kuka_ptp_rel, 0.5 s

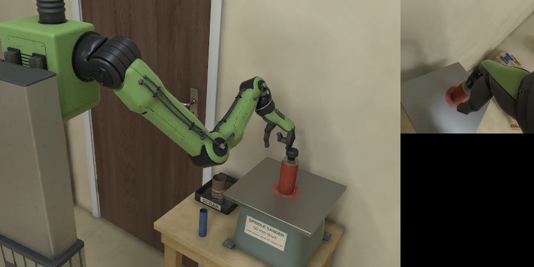R joints 22 36 91 -99 64, 519 -474 387, 0 0 -100, 29 -96 0, 37, tips 15 7 124, 17 74 125, 7 43 74, -10 40 66. Torso joints 893. Base. Camera -689 -789 1057, 79 40 -46, 47 -88 4

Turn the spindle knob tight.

PTP_REL {A1 1.48, A2 2.15, A3 -5.10, A4 -0.33, A5 5.11}
GRIP(46.9)
SET_index({index_x 0.4, index_y 10.2, index_z -1.4})
SET_base({forward -0.3, left 0.0, turn_left -0.21})
